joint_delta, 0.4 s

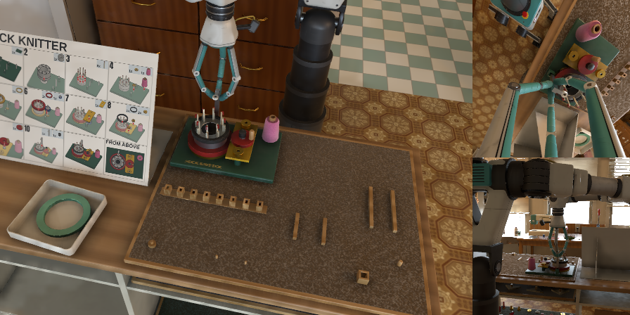R joints 85 64 -89 127 -99 86 -119, 374 -208 925, 6 0 -100, 100 4 6, 3, tips 0 -3 198, 10 6 199, -8 4 198. Torso joints 372. Base. Camera 1184 8 1583, -68 -13 -72, -23 97 4

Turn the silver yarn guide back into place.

R492514501504500483495497t500507498i488494495m513496495
